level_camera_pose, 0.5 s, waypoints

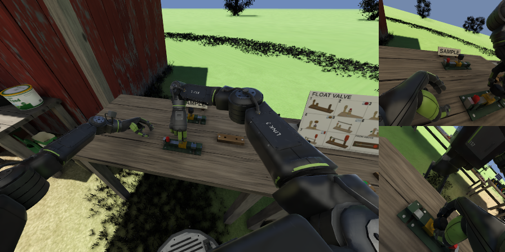R -32 458 412, -2 100 -1, 1 -1 -100, 27, tips 15 26 124, 24 66 126, 6 68 125, -10 43 56, -22 42 51. L -214 479 467, 76 64 -15, -20 1 -98, 34, tips 15 -22 124, 24 -72 126, 6 -72 126, -10 -41 66, -21 -40 60. Base. Head -18 43. Camera 536, 0 68 73, 100 0 0
R492615353498600499501499400027t500500500i500500500m500500500r500500500l500500500 L447620367576564485480501402034t500500500i500500500m500500500r500500500l500500500 B500500500 E500500

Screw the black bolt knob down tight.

R492614353498600500477499403011t501510498i499495499m500495499
